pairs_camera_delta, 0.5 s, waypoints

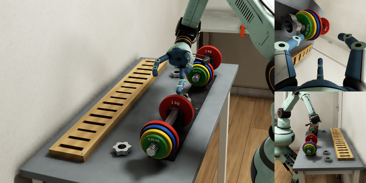R 119 -43 1197, -25 74 -62, -35 -67 -65, 103, tips 0 -57 147, 53 30 147, -53 31 147. Base. Camera 635, -6 -91 -42

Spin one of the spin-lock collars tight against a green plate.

position x=+4 y=+51 z=+19 rotation rx=+0.2 ry=-0.1 rz=+0.0 grip=+5 thumb thumb_x=+0 thumb_y=-7 thumb_z=-1 index index_x=+0 index_y=+0 index_z=+0 middle middle_x=+0 middle_y=+0 middle_z=+0 | base forward=+0 left=+0 turn_left=+0.0
